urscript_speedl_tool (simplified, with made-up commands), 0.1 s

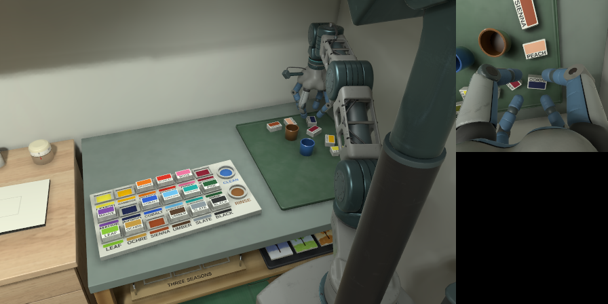R 281 702 1134, -1 100 -1, 64 1 77, 53, tips 0 -36 158, 36 0 157, 0 36 158, -36 0 158. Base. Camera 774, 0 62 79, 100 0 0

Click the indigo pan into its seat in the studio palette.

speedl(in_tool([-0.006, 0.051, 0.024, -0.01, 0.00, 0.20]), a=5)
rq_move(170)
set_thumb([0.000, 0.000, 0.000])
set_index([0.000, 0.000, 0.000])
set_middle([0.000, 0.000, 0.000])
set_ring([0.000, 0.000, 0.000])
set_base([0.000, 0.000, 0.00])
